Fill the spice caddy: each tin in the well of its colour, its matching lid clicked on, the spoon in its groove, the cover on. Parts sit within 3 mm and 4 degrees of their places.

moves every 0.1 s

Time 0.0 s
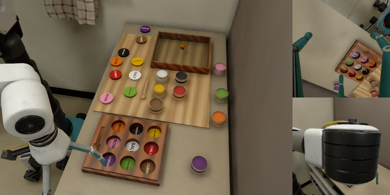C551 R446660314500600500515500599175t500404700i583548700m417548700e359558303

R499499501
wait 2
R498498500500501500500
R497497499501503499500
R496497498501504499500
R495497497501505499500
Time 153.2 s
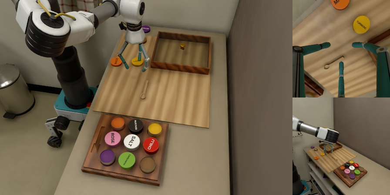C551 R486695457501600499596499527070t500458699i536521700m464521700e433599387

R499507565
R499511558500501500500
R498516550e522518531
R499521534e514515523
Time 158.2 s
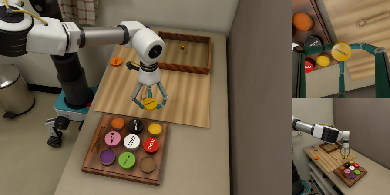C551 R502692396502600501585498552052t500468697i529517698m473517698e417587375

R510501443500496499500
R508503451500496499500
R506506462
R504509473499498500500
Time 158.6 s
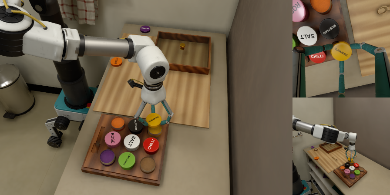C551 R505694379502600502583497556052t500468697i529517698m473517698e417587375

R502507485
hold
hold
hold
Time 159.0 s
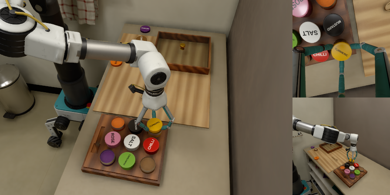C551 R506696377502600501583497556052t500468697i529517698m473517698e418588376

R499502501
R500506500
R500511500
R500514500
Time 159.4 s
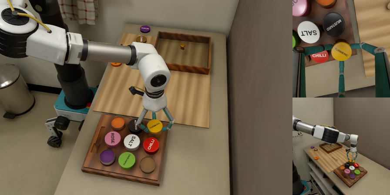C551 R506699376502600501583497556052t500468697i529517698m473517698e419589376

R499516501
R500516502
R499514502
R498515501
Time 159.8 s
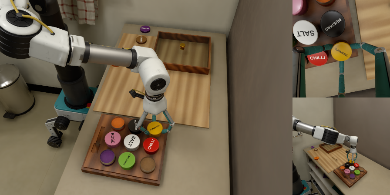C551 R506702376503600501583497556052t500467697i529517698m474517698e420591377

R498515501t500546484i440465467m556466469
R499513501t500547482i441466469
R498506501
R498500501t500536488i454473480m544473480
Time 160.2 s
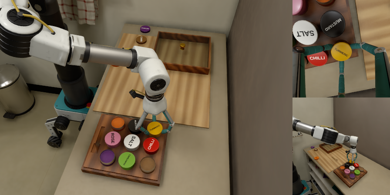C551 R506702376503600501583497556052t500468697i529517698m474517698e420592378

R498498501t500512498i483490496m516490496
R498497501t500499500i500499500m500500501
Rt500499500i501500500m499500500
Rt500498500i501500500m499500500
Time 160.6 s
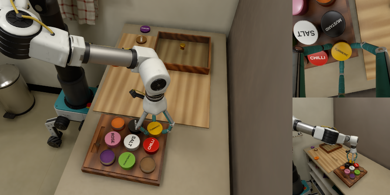C551 R506702376502600501583497556057t500465697i531518698m471518699e420592377

Rt500498500i501500500m499500499
R499498502t500497500i501501500m499501499
Rt500498500i501501500
R499496502i502501500m498501500
R498486505t500498501i503501500m495502501
